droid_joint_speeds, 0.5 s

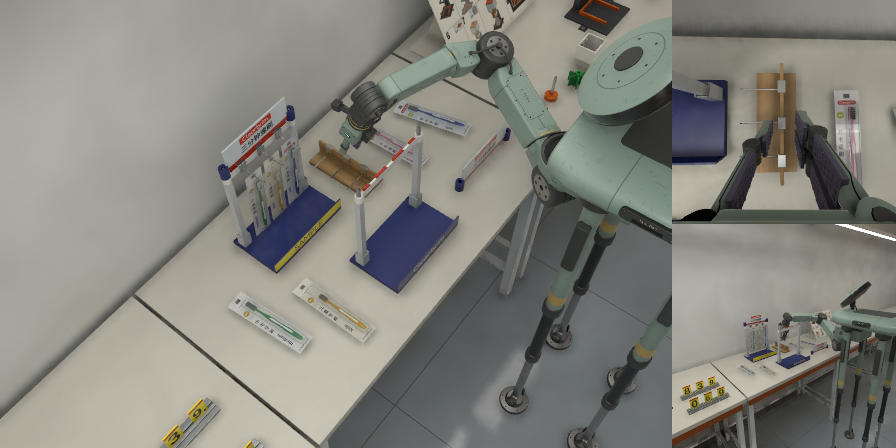R joints 29 112 -79 101 -87 93 75, 739 194 110, 35 -4 -94, -2 -100 4, 28. Torso joints 582. Base. Camera -109 1137 1611, 39 -40 -83, -77 -63 -6

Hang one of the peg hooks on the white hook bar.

[0.00, -0.04, -0.05, 0.04, -0.04, -0.04, 0.03, 0.77, 0.000, 0.000, 0.000, 0.000]
